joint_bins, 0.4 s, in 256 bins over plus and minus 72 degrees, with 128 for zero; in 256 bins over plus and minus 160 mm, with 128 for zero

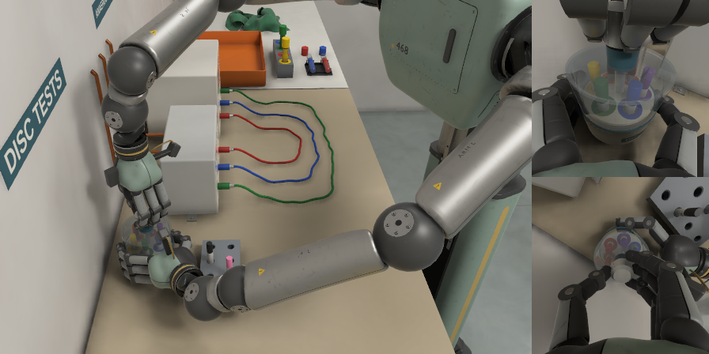R joints 96 8 -114 53 -74 18 26, 670 -109 128, 1 1 -100, -35 94 0, 26, tips 0 -21 144, 23 16 145, 0 23 148, -23 13 145. L joints 56 12 -89 44 -9 40 140, 668 -107 38, 19 -95 -25, -98 -20 -1, 94, tips 0 54 145, 23 -55 146, 0 -58 147, -23 -59 147. Torso joints 814. Base. Camera 778 644 790, -35 -70 -62, -90 44 2

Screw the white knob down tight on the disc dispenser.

128 128 128 129 128 127 211 24 128 128 128 128 128 128 128 128 128 128 128 128 128 127 128 127 128 129 128 161 128 128 128 128 128 128 128 128 128 128 128 128 129 128 128 128
